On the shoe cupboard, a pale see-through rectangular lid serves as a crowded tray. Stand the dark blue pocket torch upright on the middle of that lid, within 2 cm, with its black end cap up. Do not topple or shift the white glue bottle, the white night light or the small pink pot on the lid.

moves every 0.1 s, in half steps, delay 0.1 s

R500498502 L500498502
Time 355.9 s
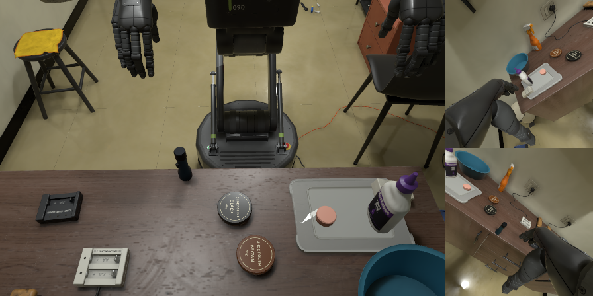C552 R456601393500600500497500400096t515488623i521606624m504606625r487607622l472604602e392585451 L575593377500600500502500600096t515512623i521394624m504394625r487393622l472396602e635582439

hold
Ri501500500r500489501l500498501
Ri502500500m501500500r500458494l502476507
Ri502500500m502500500r502437467l506446496
Rm502500500r503450448l507439468
Rr502477457l505462455
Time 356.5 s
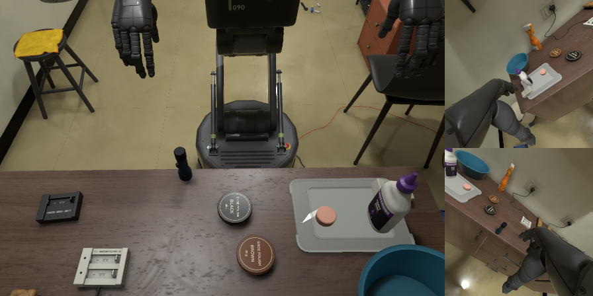C552 R456601393500600500497500400096t515488623i523605624m505606625r488550602l476562605e392585451 L575593377500600500502500600096t515512623i521394624m504394625r487393622l472396602e635582439

Rl501489465
Rl500500486
Ri501498501r500501495l500501494
R505502487499500496500t500506501i500491501m500494500
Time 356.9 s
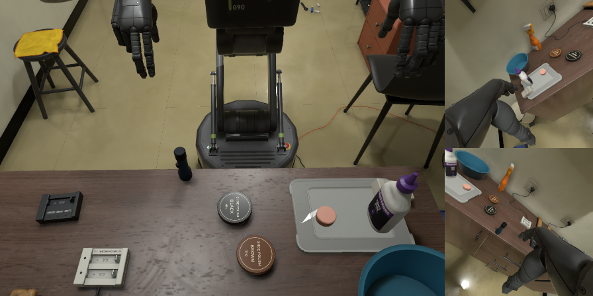C552 R456601393500600500497500400096t515488623i523606624m506606625r490539570l478538563e392585451 L575593377500600500502500600096t515512623i521394624m504394625r487393622l472396602e635582439

R511508461498500489500t500511501i500486501m500488500
R515514442500500480500t500511501i500488500m500488500
R515518434501500469500t500512500i500490500m500488500
R515518434498500463500t500513500i500496500m500488500
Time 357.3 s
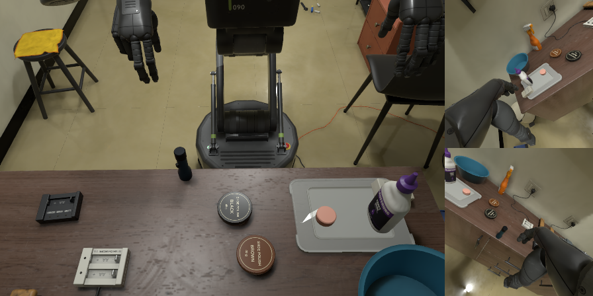C552 R459603385509600500497501400078t515499624i523591625m506594625r490540566l478539560e394588448 L575593377500600500502500600096t515512623i521394624m504394625r487393622l472396602e635582439

R515520434497500460500t500505500i500496500m500495500
R514522436499500461500t500505500i500496500m500495500
R514526436499500461500t500501500i500501500m500499500
R514532438498500463500t500508500i500499500m500496500r500500499l501500499e501532494
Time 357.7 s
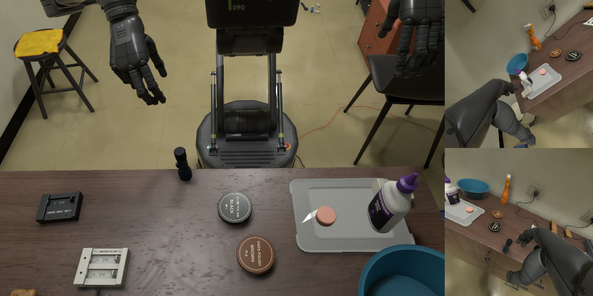C552 R463607371535594500498501400062t515508624i523585626m506585625r490540566l478539560e394595446 L575593377500600500502500600096t515512623i521394624m504394625r487393622l472396602e635582439

R514536439498500463500t500502500i500498500m500499500r500500499
R513544441498502463500t500506500i500496500m500496500
R515552444498502465500t500498500i500498500m501500500r500500501
R512558454497502475500
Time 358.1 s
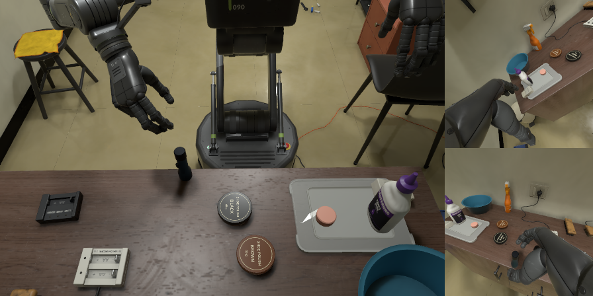C552 R466615359558582499498501400054t515513624i523583626m506582625r490540566l479539559e395603444 L575593377500600500502500600096t515512623i521394624m504394625r487393622l472396602e635582439

R510558465499500487500m500501500
R508544481
R504520493
hold
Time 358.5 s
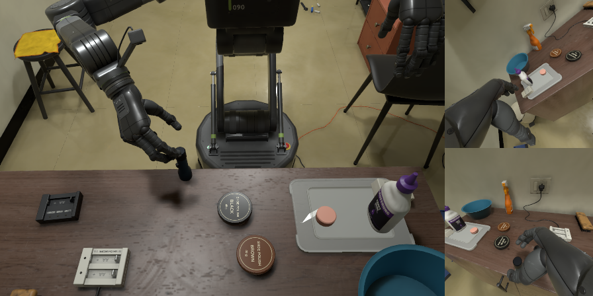C552 R468625352564576499498501400057t515511624i523583626m506583625r490540566l479539559e397608442 L575593377500600500502500600096t515512623i521394624m504394625r487393622l472396602e635582439

hold
hold
hold
hold
R501496504
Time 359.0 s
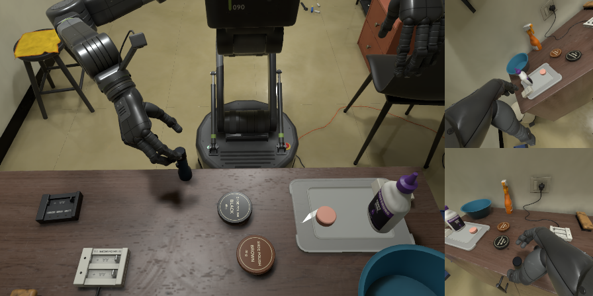C552 R468625352564577499498500400057t515510624i523583626m506583625r490540566l479539559e397608442 L575593377500600500502500600096t515512623i521394624m504394625r487393622l472396602e635582439

hold
hold
hold
R500514500t500504500i500497500m500497500
R498530498t500505500i500495500m500495500
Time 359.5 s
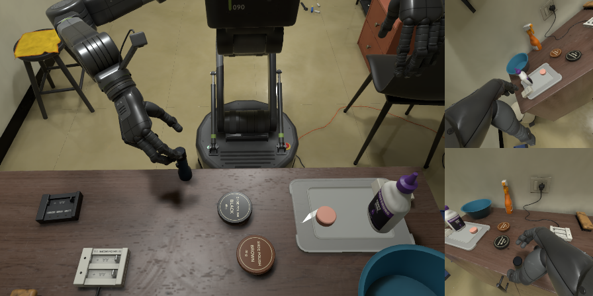C552 R468625352564577499498500400057t515511624i523583626m506583625r490540566l479539559e396608442 L575593377500600500502500600096t515512623i521394624m504394625r487393622l472396602e635582439

R498544498t500505500m500495500
R498540498t500504500i500495500m500495500
R500532500t500504500i500495500m500495500e500510502
R502522502t500504500i500495500m500495500e497502503
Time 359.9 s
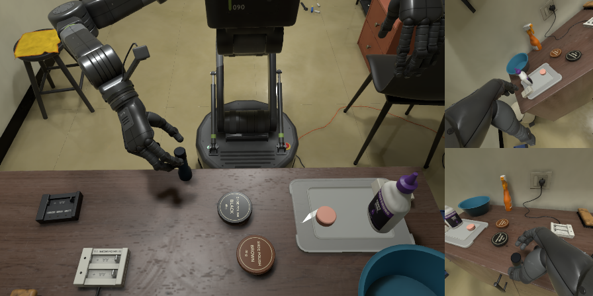C552 R468633351564577499498500400045t515516624i523577626m506577625r490540566l479539559e397611443 L575593377500600500502500600096t515512623i521394624m504394625r487393622l472396602e635582439

R502510502t500504500i500494500m500495500
R500502502t500504500i500494500m500495500
Rt500504500i500494500m500495500
Rt500504500i500494500m500495500
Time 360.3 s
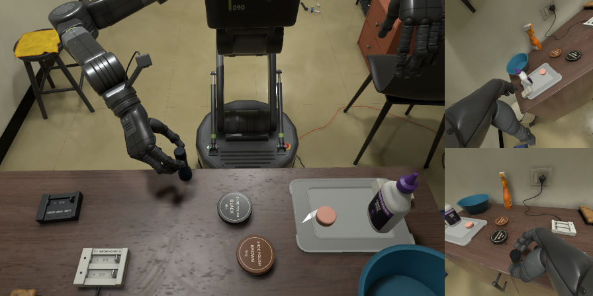C552 R468636351564577499498500400034t515521624i523570626m506570625r490540566l479539559e396611443 L575593377500600500502500600096t515512623i521394624m504394625r487393622l472396602e635582439

Rt500504500i500494500m500495500
Rt500505500i500494500m500495500
Rt500505500i500494500m500495500
Rt500505500i500494500m500495500
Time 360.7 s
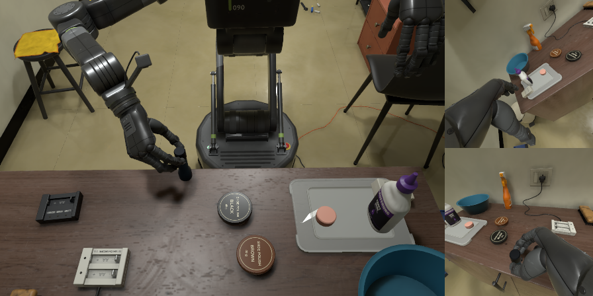C552 R468636351564577499498500400023t515526625i524563626m506564626r490540566l479539559e396611443 L575593377500600500502500600096t515512623i521394624m504394625r487393622l472396602e635582439

Rt499500500i500499499m500495500
Rm500494500
R502488502t500507499i499495499m500498499r500500499
R502474502t501513497i499492499m500498498r500500497l500500498
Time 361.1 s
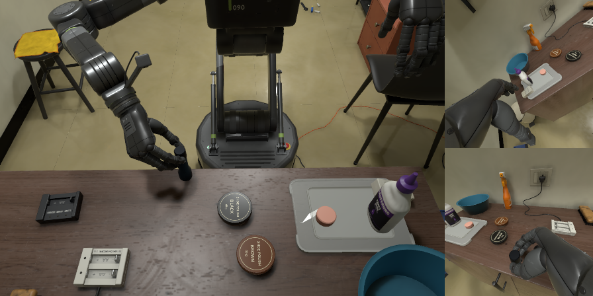C552 R468636351564577499498500400021t515524625i524562625m506559626r490540566l479539559e396611443 L575593377500600500502500600096t515512623i521394624m504394625r487393622l472396602e635582439

R506454501t501512498i500494499m500499498
R508440500i499493498m500497498r500500497l501500497
R511436498m500496498r500500497
R510446500t502510497r500500497l501501498
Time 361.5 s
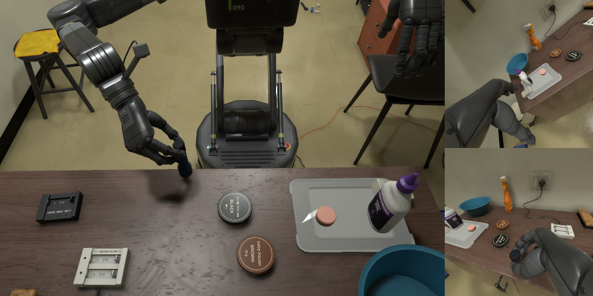C552 R469627351564577499498500400019t515527625i524560626m506561625r490540563l479539557e397607441 L575593377500600500502500600096t515512623i521394624m504394625r487393622l472396602e635582439

R506466501t502511497m500495498r500500497l500500498
Rt502513497i499493498r500500497l500500498
Rt502513497i499492497m500494498l500500498
Rr500501497l500501498
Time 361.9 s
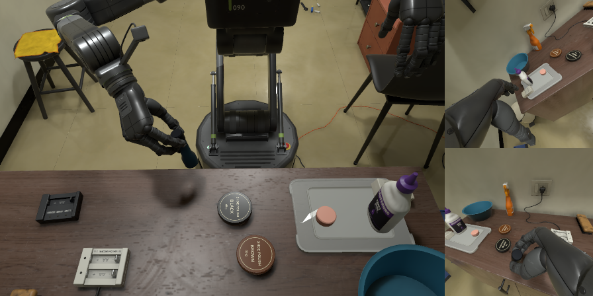C552 R470621351564577499498500400018t515527625i524560626m506561625r490540560l479539554e398606440 L575593377500600500502500600096t515512623i521394624m504394625r487393622l472396602e635582439

Rl500501498
R517496498m499495498
R545496490500502500500
R580496481501504504500r500501499l500501499
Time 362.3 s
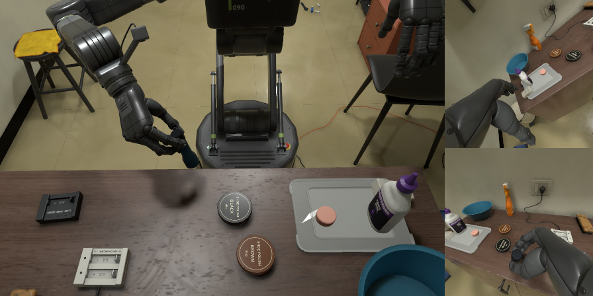C552 R472621350564577499498500400017t515527625i525559626m506560625r490541557l479540552e400606438 L575593377500600500502500600096t515512623i521394624m504394625r487393622l472396602e635582439

R602496474503506507500e561480438
R617492473502508509500e577472431
R617492473502510511500r499502499e587472433
R619492473502510511500e596474435
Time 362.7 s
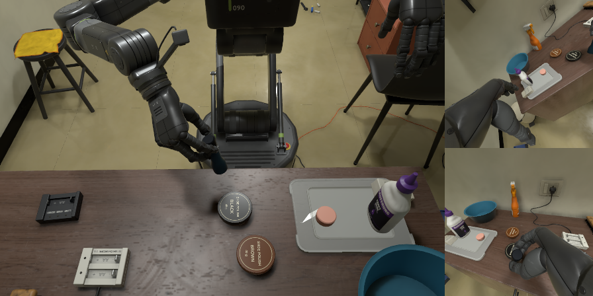C552 R492621345561579498493502400017t515527625i525559626m506560625r490542556l478541551e414601425 L575593377500600500502500600096t515512623i521394624m504394625r487393622l472396602e635582439

R615496472502510511500e604476439
R617496473504510509500e613474445
R615494472504512509500
R617492473502510509500
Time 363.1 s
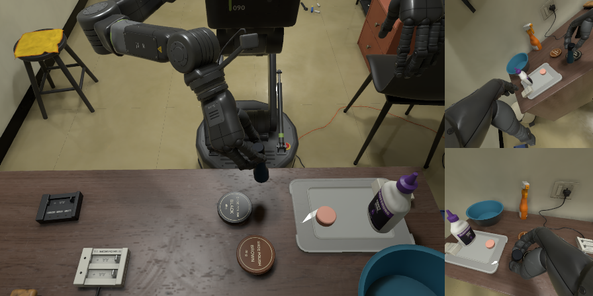C552 R515621338555584496487504401017t515527625i525559626m506560625r490543556l478542551e436596414 L575593377500600500502500600096t515512623i521394624m504394625r487393622l472396602e635582439

R616494475502510511500
R614496474
R614498474499504504500e642476497
R602504474e636478508
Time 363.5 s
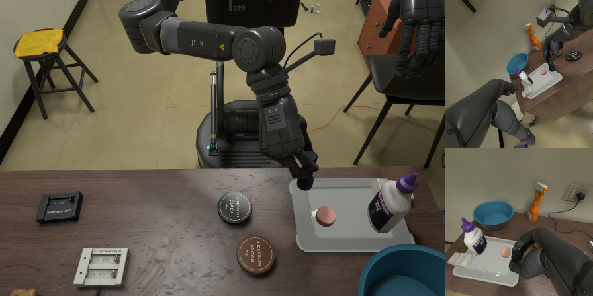C552 R539620333549587495481505402017t515527625i525559626m506560625r490543556l478542551e463593410 L576593377500600500502500600096t515512623i521394624m504394625r487393622l472396602e635582439

R586510472e631490517
R566524472
R542538477
R518552482i497492497
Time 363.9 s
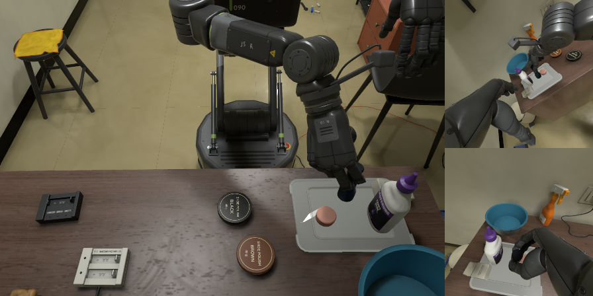C552 R556624327549587494481505402017t515527625i525559626m506560625r490543556l478542551e487593415 L576593377500600500502500600096t515512623i521394624m504394625r487393622l472396602e635582439

R499550487
R495532495
R496514501
hold
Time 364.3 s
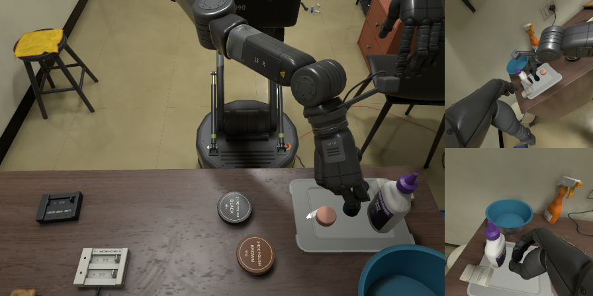C552 R557632324549587494481504402017t515527625i523559626m506560625r490543556l478542551e491597415 L575593377500600500502500600096t515512623i521394624m504394625r487393622l472396602e634582439

hold
hold
Ri499491497m500496499
hold
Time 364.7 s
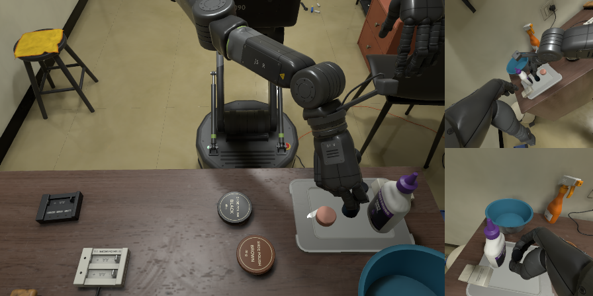C552 R557633324549587494481504402017t516527625i523559626m506560625r490543556l478542551e491597415 L575593377500600500502500600096t515512623i521394624m504394625r487393622l472396602e635582439

Rt501509498i499494498m500498499
Rt500502500i499499500m500499500
Rt500499500i499501500m500501500
Rt500499500i499501500m500502500
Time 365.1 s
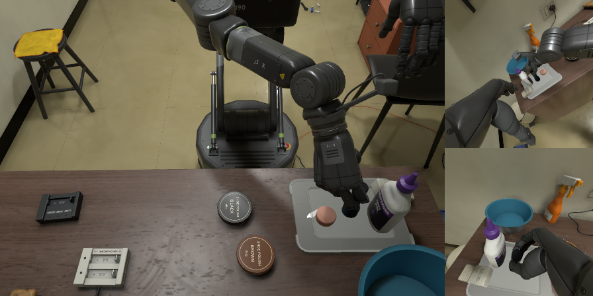C552 R557633324549587494481504402019t516526625i523561626m506561625r490543556l478542551e491597415 L575593377500600500502500600096t515512623i521394624m504394625r487393622l472396602e635582439

Rt500498500i500502500m500502500
Rt500498500i500502500m500503500
Rt500494500i500510500m500508500r500499502l500499501
Rt500490499i500514499m500513500r501497503l501497503
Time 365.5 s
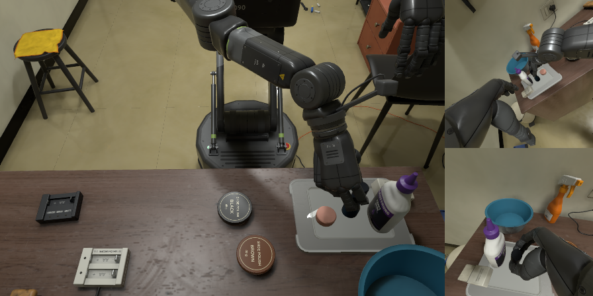C552 R557633324549587494481504402027t516523625i523565626m506565625r490543556l478541551e491597415 L575593377500600500502500600096t515512623i521394624m504394625r487393622l472396602e635582439

Rt500486499i500517499m500516500r500499505l501498505
Ri500513500m500513500r500499504
R497498503t499495500
Rr500500502l500501503
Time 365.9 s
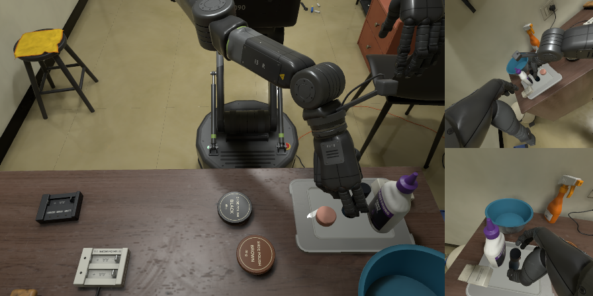C552 R557633324549587494480504402057t515510624i523582626m506582625r490541561l479539556e491597415 L575593377500600500502500600096t515512623i521394624m504394625r487393622l472396602e635582439

Rr500500502l500500504
Rr500500502l500499502
Rr500500502l500500501
Rr500500502l501500501
Rr500500502
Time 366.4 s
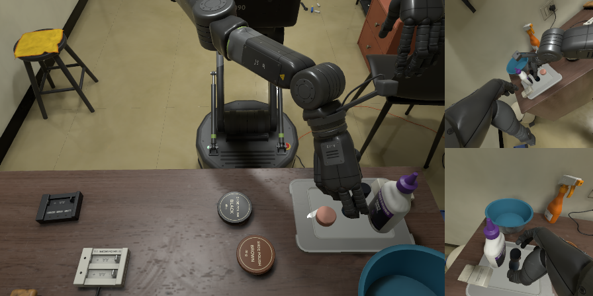C552 R557633324549587494481504402057t515510624i523583626m506583625r490541565l479539560e491597416 L575593377500600500502500600096t515512623i521394624m504394625r487393622l472396602e635582439

Rm501500500
R495488505
R488468510
R478446516
R466426531
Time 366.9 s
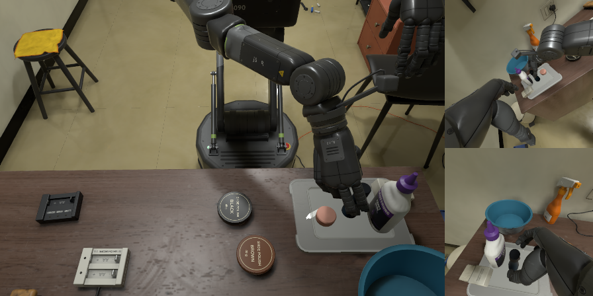C552 R555628325549587494480504402057t515510624i523583626m507583625r490541566l479539560e486595414 L576593377500600500502500600096t515512623i521394624m504394625r487393622l472396602e635582439

R457420548e408452481
R451422563e396454489
R451432571502500500500e407458496
R458442567
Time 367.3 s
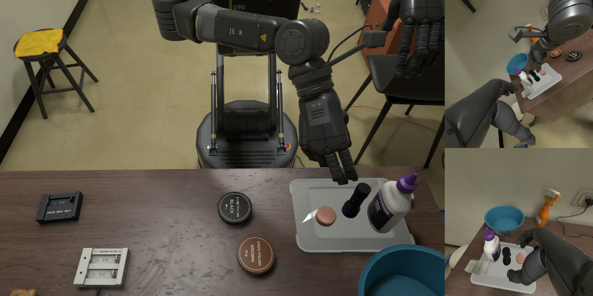C552 R547613336549587493480504402057t515510624i523583626m507583625r490541566l479539560e466586412 L575593377500600500502500600096t515512623i521394624m504394625r487393622l472396602e635582439

R468454552
R481474529
hold
hold
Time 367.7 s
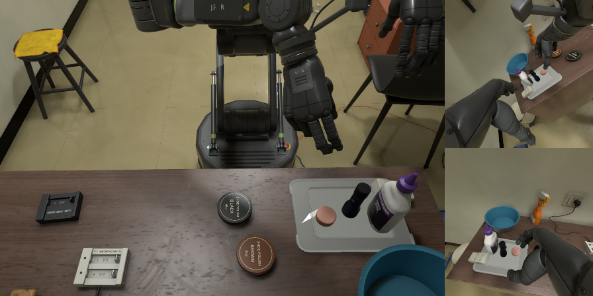C552 R543608342549587494480504402057t515510624i523583626m507583625r490541566l479539560e458583412 L575593377500600500502500600096t515512623i521394624m504394625r487393622l472396602e635582439

hold
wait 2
R497498503
R495498503
hold
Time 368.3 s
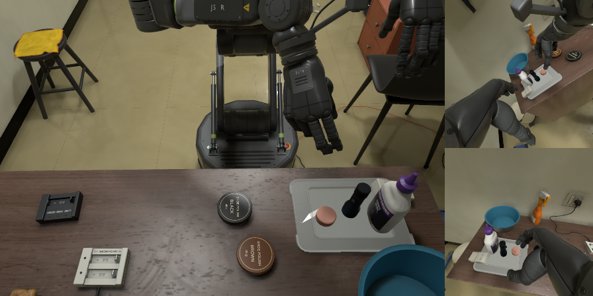C552 R543608342549587494480504402057t515510624i523583626m507583625r490541566l479539560e458583412 L575593377500600500502500600096t515512623i521394624m504394625r487393622l472396602e635582439

hold
hold
hold
hold
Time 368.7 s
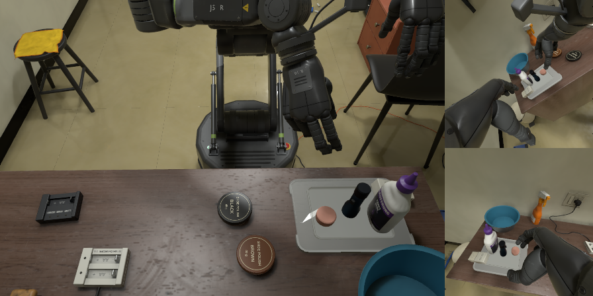C552 R542608342549587494480505402057t515510624i523583626m507583625r490541566l479539560e458583412 L575593377500600500502500600096t515512623i521394624m504394625r487393622l472396602e635582439

hold
hold
hold
hold
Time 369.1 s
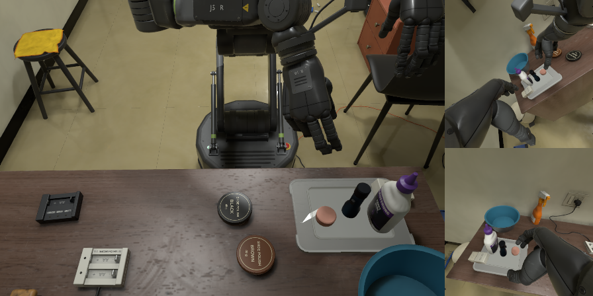C552 R542608342549587494480505402057t515510624i523583626m507583625r490541566l479539560e458583412 L575593377500600500502500600096t515512623i521394624m504394625r487393622l472396602e635582439

done
